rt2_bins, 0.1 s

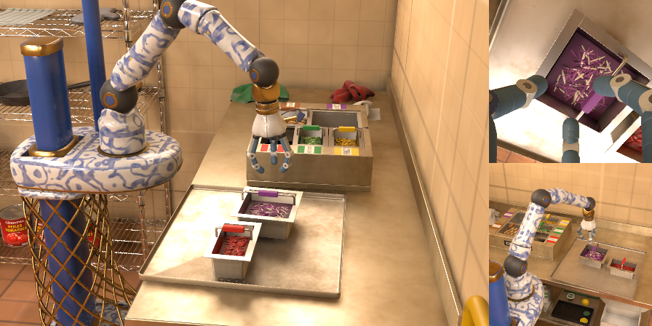R 543 -224 159, 10 1 -100, -1 -100 -1, 50, tips 0 -33 147, 28 16 147, -28 17 147. Base. Camera 677 -1725 814, -13 91 -40, 99 14 -1

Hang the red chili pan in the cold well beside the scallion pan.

0 124 110 127 126 127 126 166 128 128 128 128 128 128 128 128 128 128 128 128
